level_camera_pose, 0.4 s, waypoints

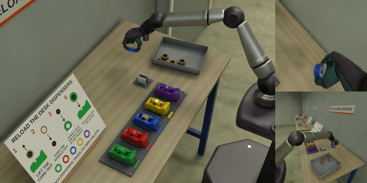R -28 1342 1620, -6 100 6, -96 -8 27, 28, tips 15 17 124, 15 75 125, 6 45 63, -10 42 56, -22 42 51. Base. Camera 1440, 0 72 70, 100 0 0
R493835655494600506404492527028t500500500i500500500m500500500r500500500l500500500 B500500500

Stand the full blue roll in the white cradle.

R501835635479591465409494541013t501515498i502485498r499500501
